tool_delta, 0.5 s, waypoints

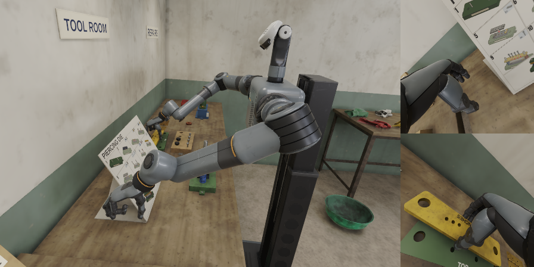R -260 579 1315, -4 100 0, -100 -4 7, 49, tips 16 -4 123, 25 61 125, 6 61 125, -13 42 57. L -196 520 578, 0 100 0, 100 0 -6, 65, tips 17 -6 123, 27 -87 125, 6 -87 125, -13 -40 66. Base. Camera 633, 2 38 92, 100 -6 0

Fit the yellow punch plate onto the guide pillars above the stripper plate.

R467465495501500491486t504554493i498477489m500478488r500500500 L499502500499499500500t500500500i500500500m500499499r500500499 B500500501
